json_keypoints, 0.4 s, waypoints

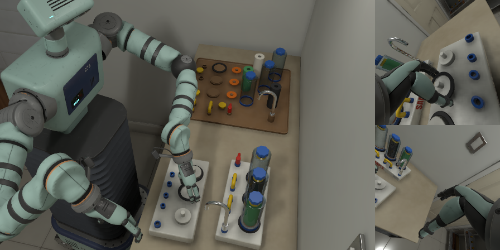R 471 -404 1127, 0 0 -100, 100 0 0, 81, tips 13 -10 103, 18 89 104, 3 90 105. L 520 -112 881, 1 1 -100, -76 64 0, 66, tips 12 0 105, 17 -79 106, 4 -79 105. Base. Camera 764 -700 1906, -26 62 -74, 93 38 0
{"right": {"points": [470.9, -404.5, 1247.0, 420.3, -404.3, 1127.2, 520.9, -404.3, 1126.9], "thumb": [12.6, -10.3, 103.3], "index": [17.8, 89.0, 104.3], "middle": [3.4, 89.6, 105.3]}, "left": {"points": [518.9, -113.5, 1000.6, 487.0, -83.9, 880.8, 553.0, -139.6, 880.6], "thumb": [12.2, 0.1, 104.8], "index": [17.4, -78.7, 105.7], "middle": [3.9, -79.1, 105.2]}, "base": [0.0, 0.0, 0.000]}

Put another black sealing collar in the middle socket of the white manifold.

{"right": {"points": [471.0, -404.4, 1247.0, 420.4, -404.2, 1127.2, 521.0, -404.3, 1126.9]}, "left": {"points": [519.7, -113.9, 992.6, 493.6, -89.3, 872.7, 548.1, -135.2, 872.6], "thumb": [12.8, -4.1, 104.4], "index": [17.1, -76.3, 106.0], "middle": [4.2, -77.5, 105.2]}, "base": [-0.1, -0.1, 0.000]}
